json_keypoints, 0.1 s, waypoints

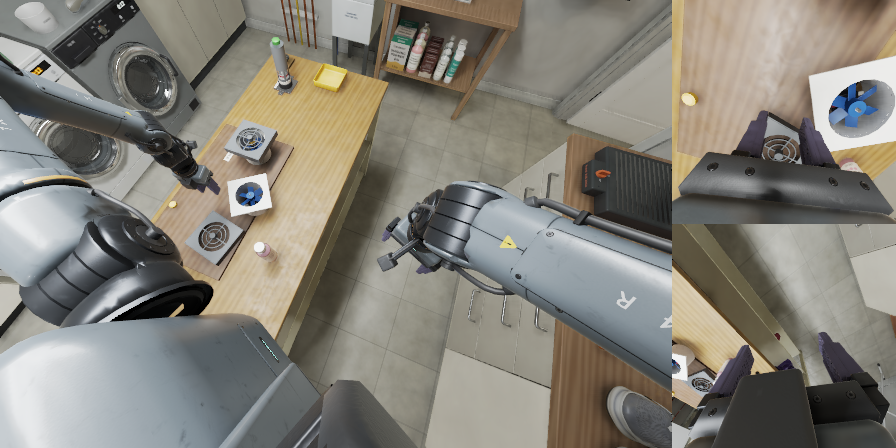R 392 11 350, 0 0 -100, 0 -100 0, 94. L 144 638 140, 0 0 -100, 60 -80 0, 45. Base. Camera 198 39 857, 24 24 -94, 72 -70 0
{"right": {"points": [391.7, 11.0, 469.7, 391.7, 68.1, 349.7, 391.7, -45.9, 349.6]}, "left": {"points": [144.6, 637.9, 260.1, 163.7, 611.7, 140.1, 124.8, 663.6, 140.1]}, "base": [0.0, 0.0, 0.000]}

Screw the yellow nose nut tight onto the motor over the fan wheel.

{"right": {"points": [391.6, 11.0, 469.5, 391.7, 68.0, 349.5, 391.6, -46.0, 349.5]}, "left": {"points": [125.8, 655.0, 257.1, 150.1, 633.6, 137.1, 100.9, 675.9, 137.1]}, "base": [-0.5, 0.0, 0.000]}
